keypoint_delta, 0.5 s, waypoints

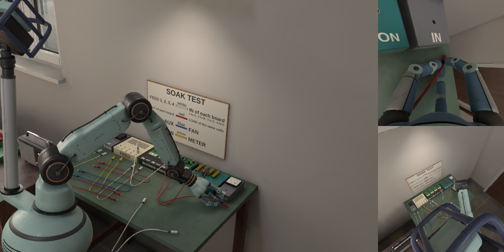R 167 1104 1453, 78 61 -10, 19 -39 -90, 6, tips 0 -7 146, 15 9 149, -7 4 146. Base. Camera 1131, 1 45 89, 100 -3 0

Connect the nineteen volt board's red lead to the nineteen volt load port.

R500495500501497495499502506t500501499i482490493m502499499 B500500500
